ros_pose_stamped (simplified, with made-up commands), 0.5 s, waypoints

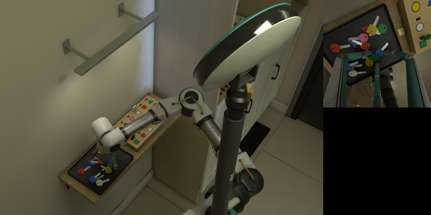R 577 69 37, 10 -12 -99, -62 -78 3, 45, tips 0 -28 200, 25 15 199, -25 15 200. Base. Camera -318 538 1514, 51 -43 -74, -62 -78 3
pose: {position: {x: 0.5772, y: 0.0691, z: 0.0374}, orientation: {x: 0.941, y: -0.328, z: 0.066, w: 0.039}}
gripper: {position: 0.0446}
thumb: {thumb_x: 0.0000, thumb_y: -0.0284, thumb_z: 0.1995}
index: {index_x: 0.0249, index_y: 0.0146, index_z: 0.1994}
middle: {middle_x: -0.0249, middle_y: 0.0146, middle_z: 0.1997}
base: {forward: 0.0000, left: 0.0000, turn_left: 0.000}

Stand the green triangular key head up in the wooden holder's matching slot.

pose: {position: {x: 0.5783, y: 0.0682, z: 0.0175}, orientation: {x: 0.941, y: -0.328, z: 0.066, w: 0.039}}
gripper: {position: 0.0367}
thumb: {thumb_x: 0.0000, thumb_y: -0.0229, thumb_z: 0.1995}
index: {index_x: 0.0204, index_y: 0.0116, index_z: 0.1994}
middle: {middle_x: -0.0194, middle_y: 0.0111, middle_z: 0.1997}
base: {forward: 0.0000, left: -0.0001, turn_left: 0.000}
